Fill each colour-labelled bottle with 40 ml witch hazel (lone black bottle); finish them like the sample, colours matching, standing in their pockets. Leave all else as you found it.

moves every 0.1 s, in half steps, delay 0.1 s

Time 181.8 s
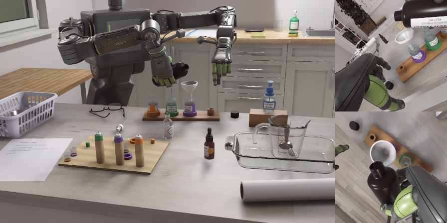C519 R501590618525544586508588452048t516516624i522579625m504580626r487576622l472572609e412562603 L546602625495598480524521595053t515500624i515407625m506457574r490460566l479460559e568549730

R496498502514500512500
R496498502514500512500
R496498500513500510500
R496496500513500510500
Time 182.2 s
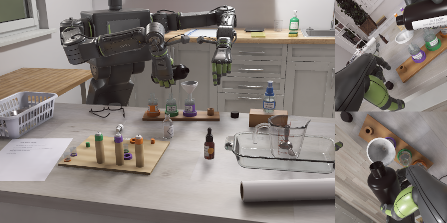C519 R501590619521538590501592461048t516516624i522579625m504580626r487576622l472572609e417563604 L546602625495598480524521595053t515500624i515407625m506457574r490460566l479460559e568549730

R496494500513500510500
R496494502511500509500
R498494502509500507500
R498496500507500505500
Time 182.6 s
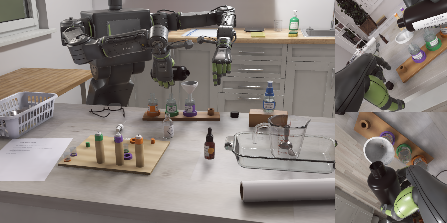C519 R500590619519530594493595471048t516516624i522579625m504580626r487576622l472572609e420563605 L546602625495598480524521595053t515500624i515407625m506457574r490460566l479460559e568549730

R496496500505500505500
R496496500
R498494500502500502500
R496494500502500502500
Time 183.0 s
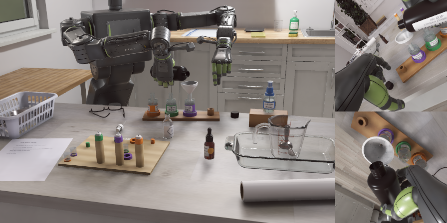C519 R500589619518527595489596475048t516516624i522579625m504580626r487576622l472572609e423563606 L546602625495598480524521595053t515500624i515407625m506457574r490460566l479460559e568549730

R496494500502500502500
hold
hold
hold
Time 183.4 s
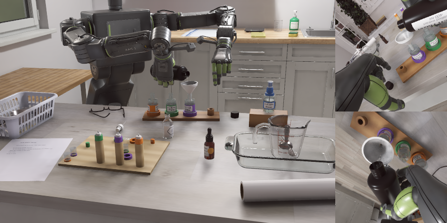C519 R500589619517526595488596476048t516516624i522579625m504580626r487576622l472572609e423562606 L546602625495598480524521595053t515500624i515407625m506457574r490460566l479460559e568549730

hold
hold
hold
hold
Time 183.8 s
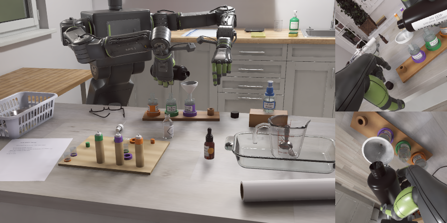C519 R500589619517526595488596476048t516516624i522579625m504580626r487576622l472572609e423562606 L546602625495598480524521595053t515500624i515407625m506457574r490460566l479460559e568549730

hold
hold
hold
hold
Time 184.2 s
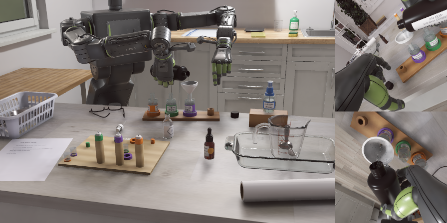C519 R500589619517526595488596476048t516516624i522579625m504580626r487576622l472572609e423562606 L546602625495598480524521595053t515500624i515407625m506457574r490460566l479460559e568549730

hold
hold
hold
hold
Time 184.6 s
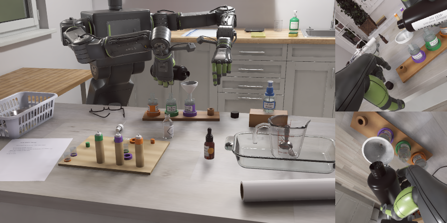C519 R500589619517526595488596476048t516516624i522579625m504580626r487576622l472572609e423562606 L546602625495598480524521595053t515500624i515407625m506457574r490460566l479460559e568549730

hold
hold
hold
hold
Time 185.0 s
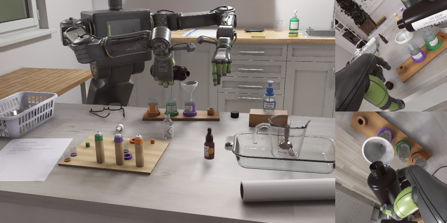C519 R500589619517526595488596476048t516516624i522579625m504580626r487576622l472572609e423562606 L546602625495598480524521595053t515500624i515407625m506457574r490460566l479460559e568549730

hold
hold
hold
hold
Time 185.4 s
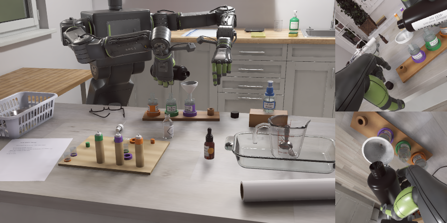C519 R500589619517526595488596476048t516516624i522579625m504580626r487576622l472572609e423562606 L546602625495598480524521595053t515500624i515407625m506457574r490460566l479460559e568549730

hold
hold
hold
hold
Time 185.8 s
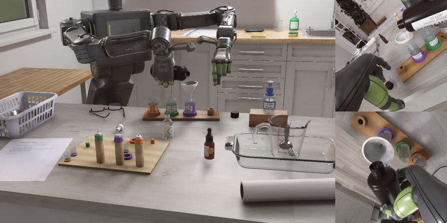C519 R500589619517526595488596476048t516516624i522579625m504580626r487576622l472572609e423562606 L546602625495598480524521595053t515500624i515407625m506457574r490460566l479460559e568549730

hold
hold
hold
hold
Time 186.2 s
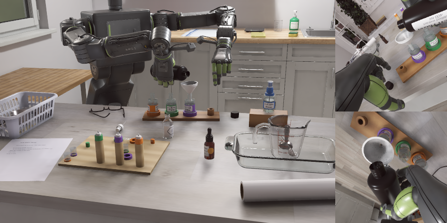C519 R500589619517526595488596476048t516516624i522579625m504580626r487576622l472572609e423562606 L546602625495598480524521595053t515500624i515407625m506457574r490460566l479460559e568549730

hold
hold
hold
hold
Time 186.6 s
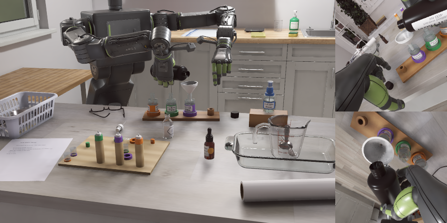C519 R500589619517526595488596476048t516516624i522579625m504580626r487576622l472572609e423562606 L546602625495598480524521595053t515500624i515407625m506457574r490460566l479460559e568549730

hold
hold
hold
hold
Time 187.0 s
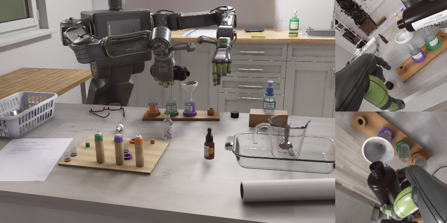C519 R500589619517526595488596476048t516516624i522579625m504580626r487576622l472572609e423562606 L546602625495598480524521595053t515500624i515407625m506457574r490460566l479460559e568549730

hold
hold
hold
hold
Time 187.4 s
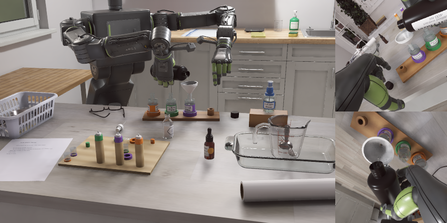C519 R500589619517526595488596476048t516516624i522579625m504580626r487576622l472572609e423562606 L546602625495598480524521595053t515500624i515407625m506457574r490460566l479460559e568549730

hold
hold
hold
hold
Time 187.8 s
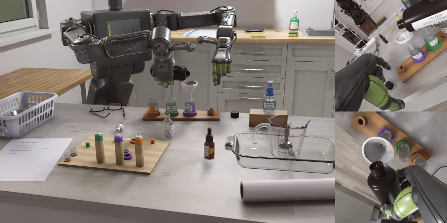C519 R500589619517526595488596476048t516516624i522579625m504580626r487576622l472572609e423562606 L546602625495598480524521595053t515500624i515407625m506457574r490460566l479460559e568549730

hold
hold
hold
hold
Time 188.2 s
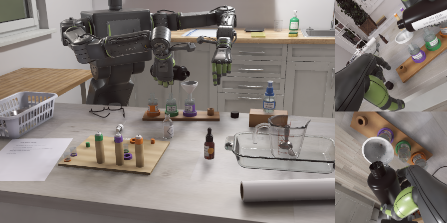C519 R500589619517526595488596476048t516516624i522579625m504580626r487576622l472572609e423562606 L546602625495598480524521595053t515500624i515407625m506457574r490460566l479460559e568549730

hold
hold
hold
hold
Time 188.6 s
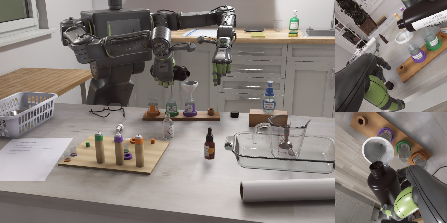C519 R500589619517526595488596476048t516516624i522579625m504580626r487576622l472572609e423562606 L546602625495598480524521595053t515500624i515407625m506457574r490460566l479460559e568549730

hold
hold
hold
hold
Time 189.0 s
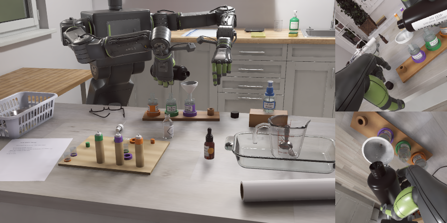C519 R500589619517526595488596476048t516516624i522579625m504580626r487576622l472572609e423562606 L546602625495598480524521595053t515500624i515407625m506457574r490460566l479460559e568549730

hold
hold
hold
hold
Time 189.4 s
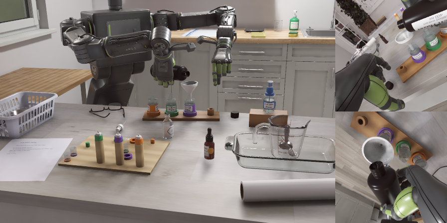C519 R500589619517526595488596476048t516516624i522579625m504580626r487576622l472572609e423562606 L546602625495598480524521595053t515500624i515407625m506457574r490460566l479460559e568549730

hold
hold
hold
hold
